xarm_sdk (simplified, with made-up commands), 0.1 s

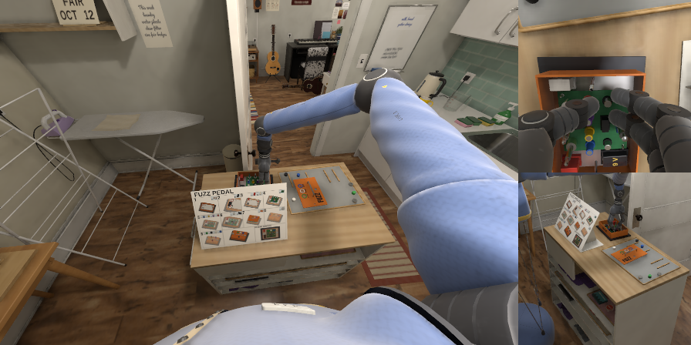R 806 -132 80, -6 -1 -100, -98 18 5, 13, tips 0 -18 177, 15 17 178, -15 16 178. Base. Camera 138 -15 862, 68 -9 -73, -13 -99 0
arm.set_servo_cartesian([806.2, -131.5, 80.4, 177.0, -0.9, -100.6])
arm.set_gripper_position(70)
arm.move_thumb(0.0, -18.3, 176.6)
arm.move_index(15.2, 17.0, 178.4)
arm.move_middle(-15.2, 16.5, 178.0)
base.move(0.0, 0.0, 0.0)

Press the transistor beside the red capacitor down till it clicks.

arm.set_servo_cartesian([809.4, -139.3, 69.4, 179.4, -0.1, -106.2])
arm.move_thumb(0.0, -18.4, 176.6)
arm.move_index(15.2, 16.8, 178.4)
arm.move_middle(-15.2, 16.4, 178.1)
